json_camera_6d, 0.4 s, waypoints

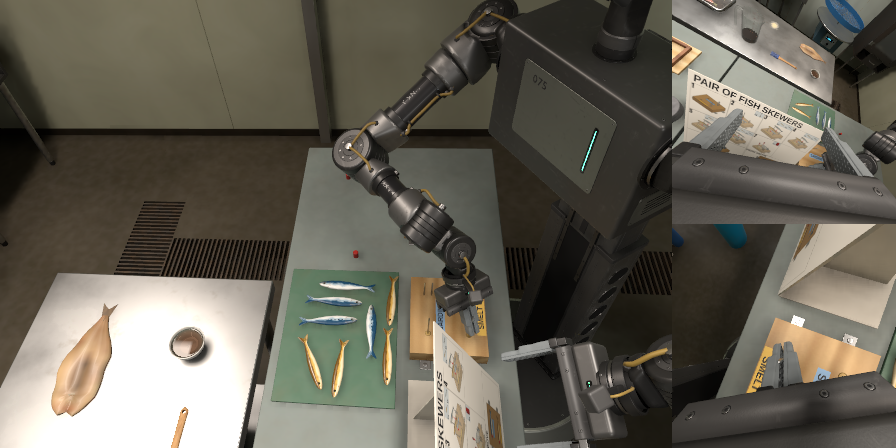R 295 226 1197, 29 87 41, -88 40 -23, 2. L 250 240 748, -70 34 63, -5 -90 43, 110. Base. Camera 1164, -8 -63 -77
{"right": {"position": [0.295, 0.226, 1.197], "rotation": [0.366, 0.292, -0.883, -0.885, 0.404, -0.234], "gripper": 0.002}, "left": {"position": [0.250, 0.240, 0.748], "rotation": [-0.716, -0.266, -0.646, -0.049, -0.903, 0.427], "gripper": 0.110}, "base": [0.000, 0.000, 0.000]}

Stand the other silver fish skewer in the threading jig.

{"right": {"position": [0.296, 0.238, 1.212], "rotation": [0.366, 0.280, -0.887, -0.885, 0.400, -0.239], "gripper": 0.000}, "left": {"position": [0.250, 0.241, 0.747], "rotation": [-0.715, -0.267, -0.646, -0.048, -0.903, 0.427], "gripper": 0.110}, "base": [0.001, 0.000, 0.001]}
